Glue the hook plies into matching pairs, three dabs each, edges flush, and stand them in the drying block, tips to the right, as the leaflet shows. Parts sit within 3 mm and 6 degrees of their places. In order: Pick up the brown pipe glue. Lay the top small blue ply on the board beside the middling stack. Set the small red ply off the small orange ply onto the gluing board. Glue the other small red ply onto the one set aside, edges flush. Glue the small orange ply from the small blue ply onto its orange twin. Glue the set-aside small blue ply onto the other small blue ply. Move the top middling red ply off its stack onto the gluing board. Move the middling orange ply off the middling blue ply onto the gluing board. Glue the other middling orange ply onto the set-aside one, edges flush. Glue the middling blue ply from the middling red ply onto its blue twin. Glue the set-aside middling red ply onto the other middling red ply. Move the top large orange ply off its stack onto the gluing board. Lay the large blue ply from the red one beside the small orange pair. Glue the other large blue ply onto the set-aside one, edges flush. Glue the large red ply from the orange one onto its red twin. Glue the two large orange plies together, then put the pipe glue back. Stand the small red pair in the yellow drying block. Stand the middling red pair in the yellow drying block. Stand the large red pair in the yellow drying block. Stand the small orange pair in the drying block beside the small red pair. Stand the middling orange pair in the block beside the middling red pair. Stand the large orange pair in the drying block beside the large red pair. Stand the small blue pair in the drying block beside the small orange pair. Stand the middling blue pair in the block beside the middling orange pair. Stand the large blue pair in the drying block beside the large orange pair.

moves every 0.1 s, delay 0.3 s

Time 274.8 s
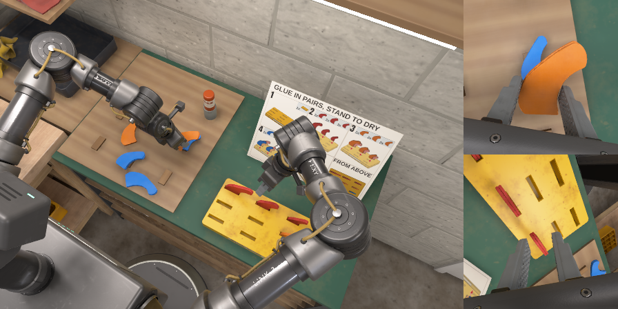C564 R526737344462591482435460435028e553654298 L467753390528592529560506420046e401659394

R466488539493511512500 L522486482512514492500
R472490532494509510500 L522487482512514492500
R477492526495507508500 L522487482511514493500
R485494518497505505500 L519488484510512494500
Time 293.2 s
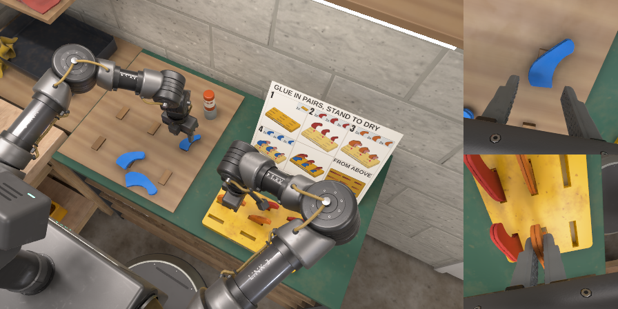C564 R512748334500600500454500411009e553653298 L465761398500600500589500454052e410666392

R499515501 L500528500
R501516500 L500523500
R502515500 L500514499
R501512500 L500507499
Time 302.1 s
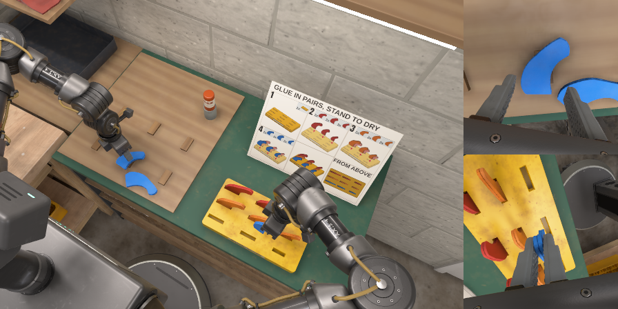C564 R539742308488599495445489417009e571653257 L414761381501600501569500428060e366659400

R512523488502497495500 L499500500
R506520494
R502513499
hold
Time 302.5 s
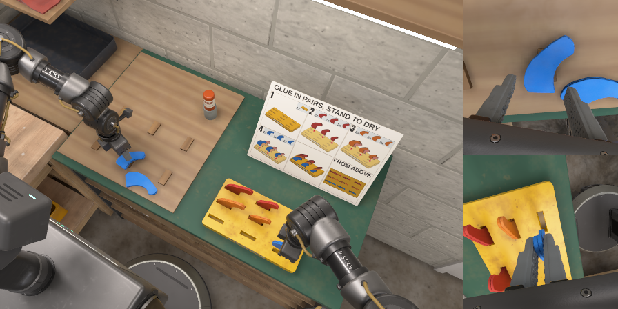C564 R550749299499600499453499412009e574659248 L414761381500600500570500428060e366659400

hold
hold
R498505500 L500509500
R498510501500499500500 L501518500
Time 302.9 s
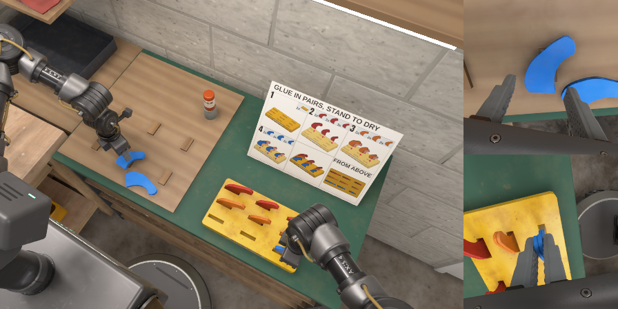C564 R551754298500600500453500412009e574661248 L413761382500600500570500428060e366659400

R498514501 L501526500499500500500
R499514501 L501527501
R500515500e501505503 L500523500
R501514500 L500515500e501517501
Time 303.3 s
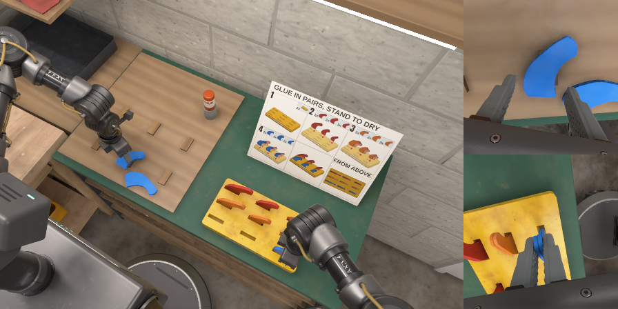C564 R550757298500600500454500411009e574662249 L414767382500600500570500428060e367664401

R501512500 L500507500
R501509500
hold
R500502500
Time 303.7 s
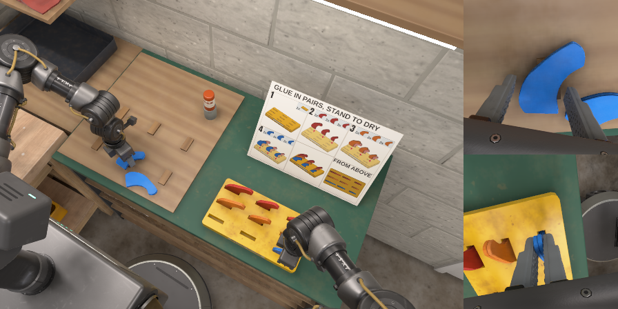C564 R551763298500600500454500411009e574665250 L414774382500600500570500428060e367670401

hold
R500501500500500500519 L500500499500500500483
hold
L500500500
hold
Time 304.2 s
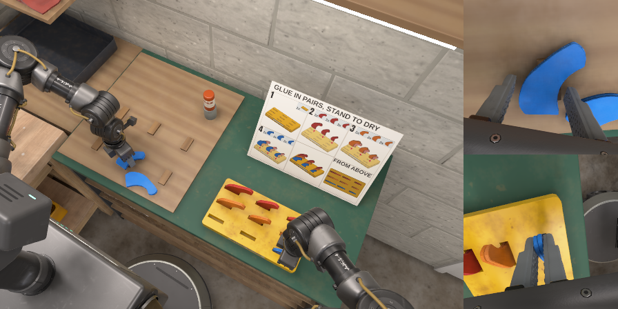C564 R551764298500600500454500411009e574666251 L414774382500600500570500428060e367670401

hold
hold
hold
L500500500500500500506
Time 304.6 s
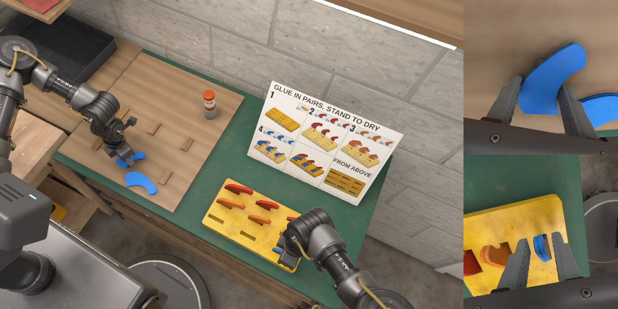C564 R551764298500600500454500411028e574666251 L414774382500600500570500428046e367670401

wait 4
R500490500 L500492500
R500479501 L500483500
R498465503500501501500 L504474500501501499506
R495459506500502502500e496475498 L508472498503502498500
R490463514498504505500 L518476498505504496500
R484473523497506508500 L528483497507506494500
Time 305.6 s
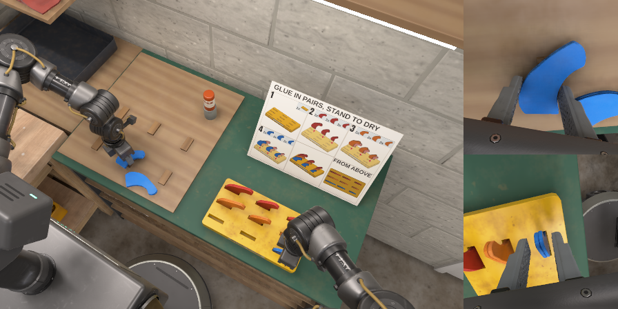C564 R551759299500600500454500411028e574662249 L414770382500600500570500428045e366666401

R477483534496510512500 L539487497509509492500
R472487543495512514500 L546487496510511490500
R469489547495513516500 L548486495511511489500e535492494
R467489548495513516500 L549485495512511489500
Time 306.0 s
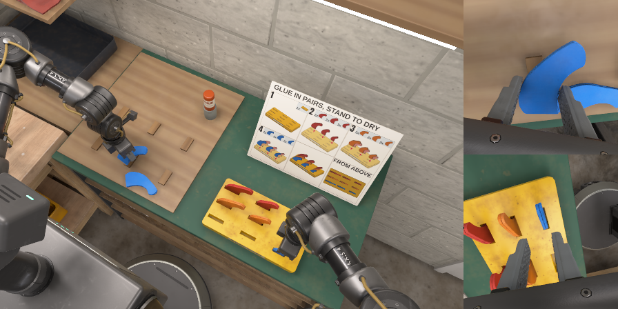C564 R546746305492600498448494415028e572655255 L422761381507600507565501424045e373661400

R468488547495513516500 L549485495512511489500
R468487548496513516500e488505537 L550485494512511489500
R468487548496513517500e488507534 L549485494512511489500
R467487549496513517500 L549484494512511489500
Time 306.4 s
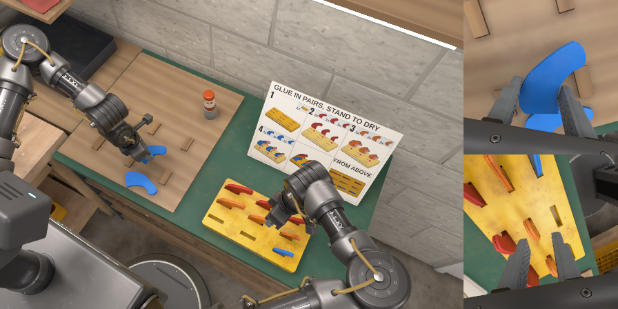C564 R533741323471595494437476426028e568656272 L441756379522595521553506415045e387658398

R469488548495513516500 L548484494512511489500
R469487548495513516500 L548484493512511489500
R470487548496513516500 L546485494511511489500e523502491
R471488545496512515500 L543486494510510490500
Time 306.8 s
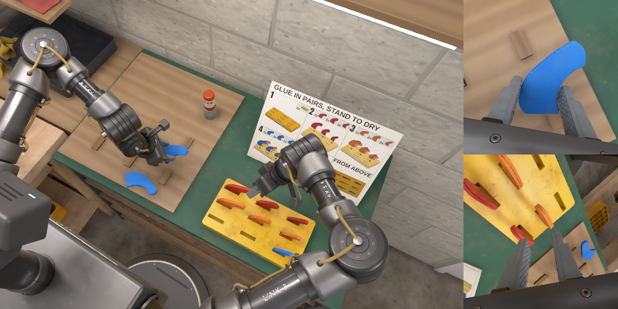C564 R520736343449586495433456440028e562659287 L461750377539587531541514410045e400658394

R476490538497510512500 L536488495509508491500
R480491531498509510500 L529490495507507493500
R486494522498506507500 L520493496505505495500
R491496514499504505500 L513495498504503497500
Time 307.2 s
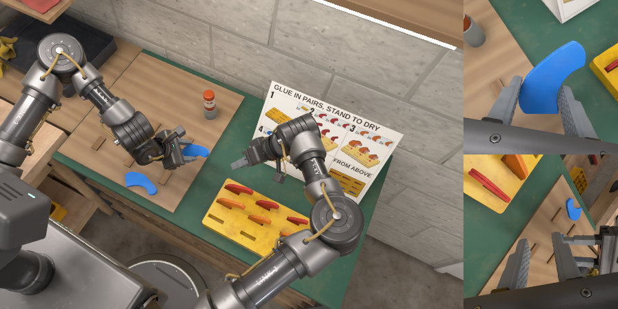C564 R508731361432573499435438455028e556666298 L479744375555575536530523407045e408659391

L506497499502502498500
R499499502
hold
hold
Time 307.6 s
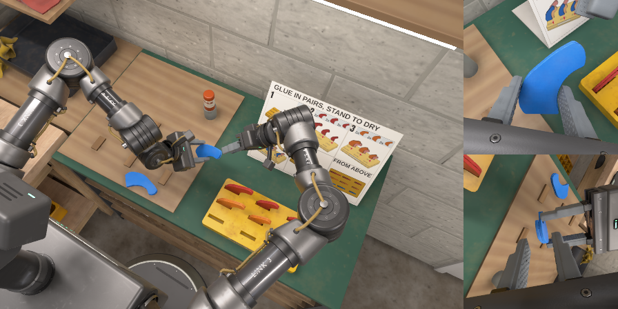C564 R503729369425567503438432462028e553669302 L487741374562569538526528408045e410660390

hold
R494505500
R488511500
R482516500
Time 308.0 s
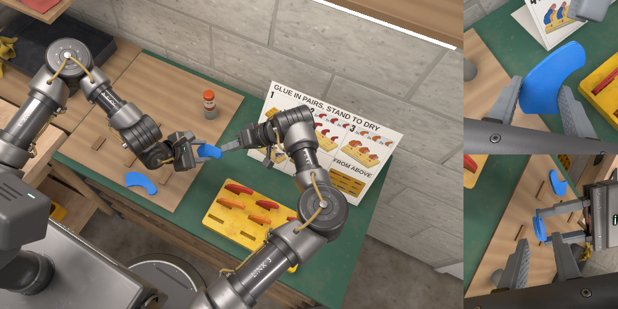C564 R503729369425566503438432462028e553669302 L487741374563568538525528407045e410660391

R481518501
R482516501
R487511501
R493505500
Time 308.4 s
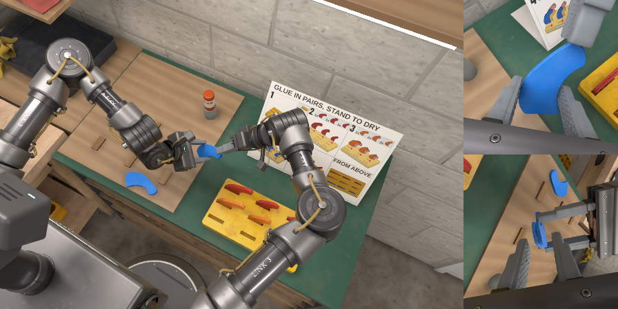C564 R497734369425566503438432462028e553674303 L487741374562568538525528407045e410660391

hold
hold
R500500500499500500480
hold
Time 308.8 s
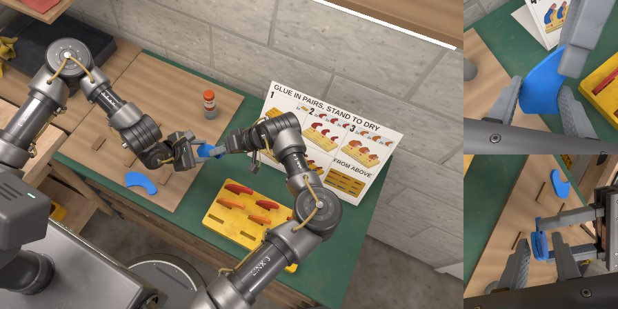C564 R494737370425566503438432461028e552677303 L487741374562568538525528407045e410660391

hold
hold
hold
hold
hold
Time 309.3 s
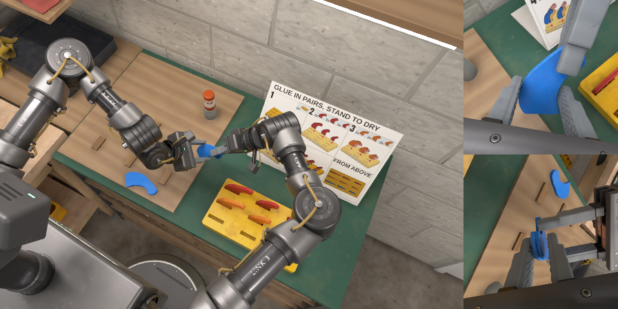C564 R494737370425566503438432462009e552677304 L487741374563568537525528407045e409660391

hold
L500500500500500500518
hold
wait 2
L497497498
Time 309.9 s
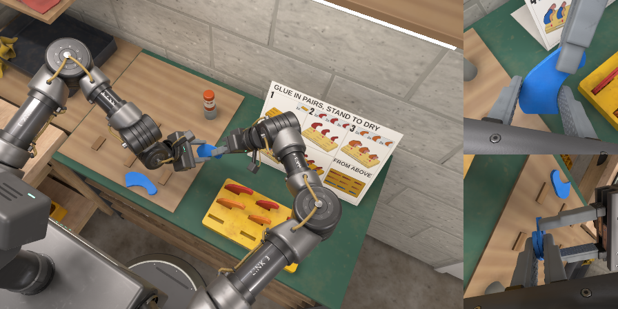C564 R494737370425567503438432462009e552676304 L487741374563568537525528407057e409660391

L491491494
L483488491500500502496
L476490490499502504500
R500499496501500499500 L471500491497504508500
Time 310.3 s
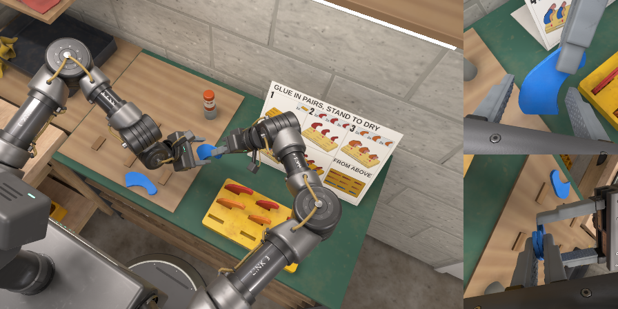C564 R494737370425566502438431462009e552676304 L486741374563569537525528407063e409659391

R500499491502499498500 L465511492495506513500
R499497482503496496500e510492486 L462519493494508516500
R500495472505493493500e513486481 L459522493494509518500
R500492461506491490500 L457523493494509519500
